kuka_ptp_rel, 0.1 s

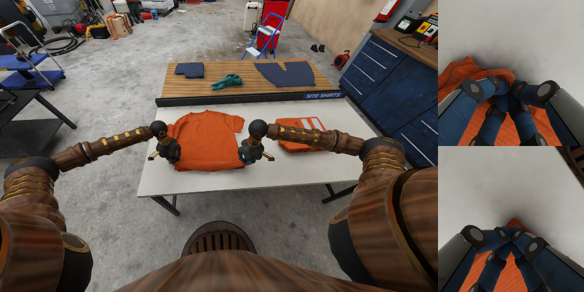R joints 60 70 -109 125 62 -87 -21, 505 -207 88, 0 0 -100, -2 100 0, 0, tips 0 -10 179, 8 0 183, -1 10 181, -12 2 181. L joints 56 69 -109 107 64 -79 -31, 596 239 29, 0 0 -100, -1 100 0, 3, tips 0 10 180, 14 -2 180, -1 -13 183, -6 -1 182. Torso joints 422. Base. Head -5 55. Camera 108 -6 836, 57 -5 -82, -9 -100 0

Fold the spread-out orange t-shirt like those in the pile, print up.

R: PTP_REL {A1 -0.22, A2 -0.14, A3 -0.03, A4 -0.65, A5 -0.10, A6 0.25, A7 -0.34}
L: PTP_REL {A1 -0.44, A2 -0.08, A3 0.30, A4 -0.82, A5 0.16, A6 0.08, A7 -0.42}
L: GRIP(0.0)
